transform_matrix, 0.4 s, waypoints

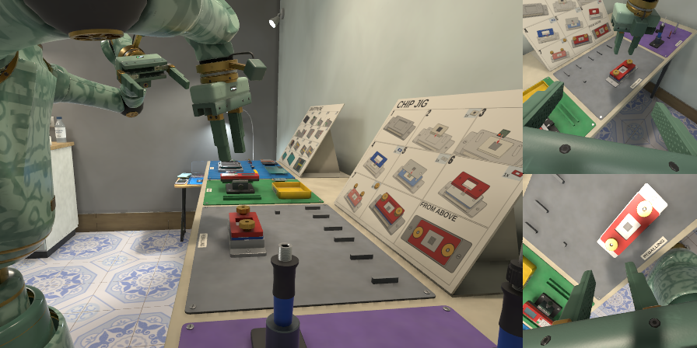R 472 -263 156, 20 7 -98, -80 -57 -21, 38. L 399 -8 280, 38 -78 -50, -93 -31 -21, 110. Camera 266 -801 220, 44 88 -18, 90 -44 2
right matrix: 0.570 -0.796 0.205 0.472 -0.819 -0.569 0.069 -0.263 0.061 -0.207 -0.976 0.156; gripper: 0.038
left matrix: -0.007 -0.927 0.376 0.399 -0.539 -0.313 -0.782 -0.008 0.842 -0.208 -0.497 0.280; gripper: 0.110

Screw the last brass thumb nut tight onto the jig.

right matrix: 0.966 -0.255 0.049 0.486 -0.258 -0.963 0.077 -0.264 0.028 -0.087 -0.996 0.134
left matrix: -0.007 -0.927 0.376 0.399 -0.539 -0.313 -0.782 -0.008 0.843 -0.208 -0.497 0.280
